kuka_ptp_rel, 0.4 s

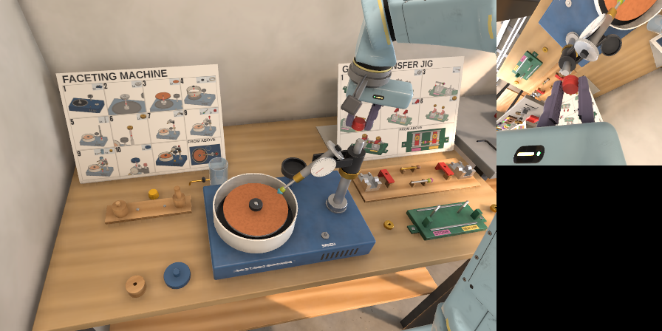R joints 105 8 13 103 -25 82 4, 37 -407 332, 0 1 -100, 88 -47 0, 24. Torso joints 478. Base. Camera 344 29 690, -16 -69 -71, -98 19 4

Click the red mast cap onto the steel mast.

PTP_REL {A1 0.71, A2 0.28, A3 -1.30, A4 0.99, A5 0.35, A6 -1.84, A7 0.10}
GRIP(15.0)
